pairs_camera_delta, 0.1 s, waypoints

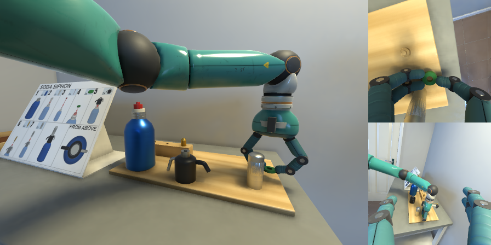R 366 -180 105, -75 -3 67, 61 -43 66, 126, tips 0 -75 146, 12 74 147, -12 74 147. L 202 116 354, -1 99 15, 79 10 -61, 19, tips 0 20 129, 12 -17 130, -12 -16 131. Base. Head 23 8. Camera 197, 0 -99 -15

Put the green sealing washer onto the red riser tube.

R: position x=+0 y=+1 z=+0 rotation rx=-0.1 ry=+0.1 rz=+0.0 | L: position x=-30 y=-51 z=+3 grip=-14 thumb thumb_x=+0 thumb_y=-3 thumb_z=-2 index index_x=+0 index_y=+3 index_z=-2 middle middle_x=+0 middle_y=+4 middle_z=-2 | base forward=+0 left=+0 turn_left=+0.0 | head pan=-0.1 tilt=+0.0
